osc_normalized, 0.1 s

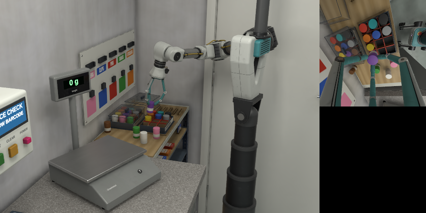R 547 -18 167, 19 10 -98, -84 54 -10, 30, tips 0 -22 198, 19 11 199, -17 10 199. Base. Camera -602 1605 878, 52 -78 -35, -83 -56 0

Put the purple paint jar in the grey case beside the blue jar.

[-0.013, -0.027, -0.077, 0.000, 0.002, 0.024, 0.83, 0.000, 0.000, 0.000, 0.000, 0.000, 0.000, 0.000, 0.000, 0.000, 0.000, 0.000, 0.000]
